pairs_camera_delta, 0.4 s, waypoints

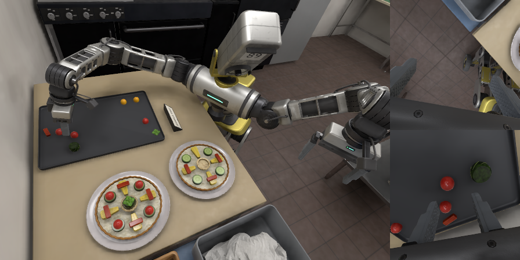R -444 -14 745, -32 66 68, 19 75 -63, 49. L 346 98 573, -14 66 74, -83 -48 27, 110. Base. Camera 675, 14 -66 -74

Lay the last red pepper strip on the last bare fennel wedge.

R: position x=-99 y=-2 z=+15 rotation rx=+1.8 ry=-14.0 rz=-11.1 | L: position x=+0 y=+0 z=+0 | base forward=+0 left=+0 turn_left=+0.0
